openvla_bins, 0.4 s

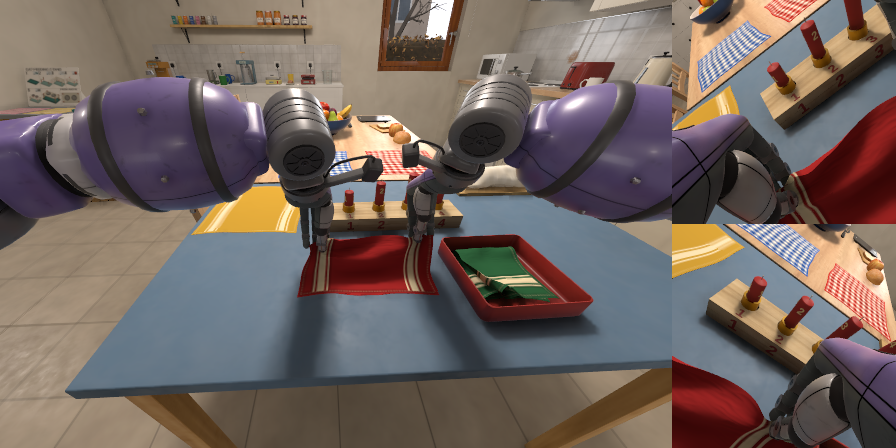R 149 17 431, 1 90 44, -3 -44 90, 0, tips 14 39 125, 20 51 126, 4 50 125, -12 47 122. L -27 38 422, 0 90 44, 3 44 -90, 0, tips 17 -43 122, 21 -58 125, 5 -57 124, -13 -53 122. Base. Camera 336, 0 -82 -57

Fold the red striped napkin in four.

128 129 137 128 128 128 0 128 128 128 128 128 128 128 128 128 128 128 128 128 129 135 126 128 128 0 128 128 128 128 128 128 128 128 128 128 128 128 128 128 128
